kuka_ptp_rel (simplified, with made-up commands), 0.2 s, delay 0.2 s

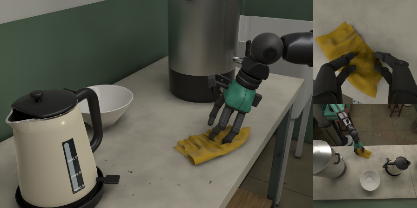R joints 60 75 75 -3 -67 92, 395 -637 24, 14 -37 -92, -88 -47 5, 46, tips 18 -31 146, 18 31 146, -18 31 147, -18 -32 146. Torso joints 720. Camera 1111 -345 479, -74 -51 -44, -55 83 -3

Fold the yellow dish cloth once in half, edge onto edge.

PTP_REL {A1 0.35, A2 0.0, A3 0.0, A4 0.52, A5 0.00, A6 -0.31}
GRIP(65.8)
SET_ring({ring_x 0.0, ring_y -3.5, ring_z -0.3})
